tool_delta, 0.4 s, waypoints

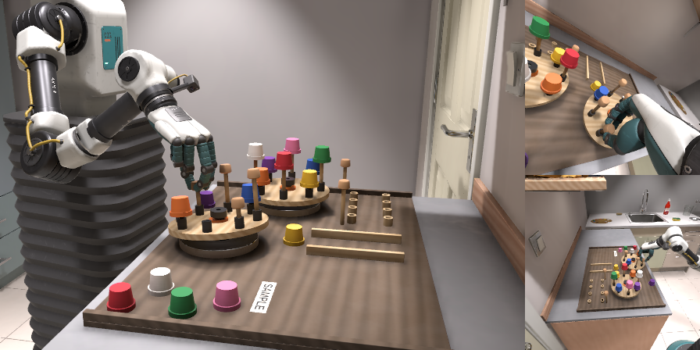R -113 253 877, 8 99 -7, 75 -11 -66, 11, tips 16 32 124, 24 58 125, 6 58 125, -10 43 56, -22 42 51. Base. Camera 350, 0 26 96, 100 0 0

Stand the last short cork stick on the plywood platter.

R500499520501500500489t502524491i498488496m499489495r500500500l500500500 B500500500
